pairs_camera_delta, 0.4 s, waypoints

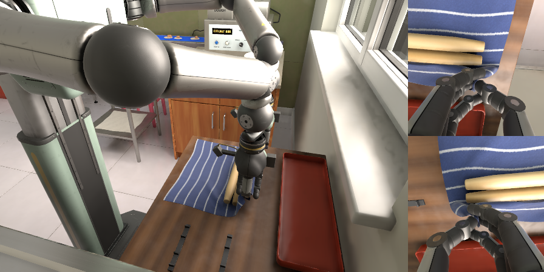R 117 148 679, 3 83 56, 29 -54 79, 0, tips 0 -6 143, 23 -4 143, 0 10 148, -23 -8 143. L 182 32 849, 3 83 55, 28 -54 79, 0, tips 0 6 143, 23 5 143, 0 -9 149, -23 8 143. Base. Camera 557, -2 -83 -55

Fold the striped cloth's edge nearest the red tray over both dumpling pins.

R: position x=-45 y=-3 z=+14 rotation rx=+0.1 ry=-0.2 rz=+0.4 thumb thumb_x=+0 thumb_y=+12 thumb_z=-6 index index_x=+0 index_y=+0 index_z=+0 middle middle_x=+0 middle_y=-13 middle_z=-5 ring ring_x=+0 ring_y=+0 ring_z=+0 | L: position x=-45 y=-4 z=+14 rotation rx=+0.0 ry=+0.1 rz=+0.3 thumb thumb_x=+0 thumb_y=-12 thumb_z=-6 index index_x=+0 index_y=+0 index_z=+0 middle middle_x=+0 middle_y=+14 middle_z=-6 ring ring_x=+0 ring_y=+0 ring_z=+0 | base forward=+0 left=+0 turn_left=+0.0
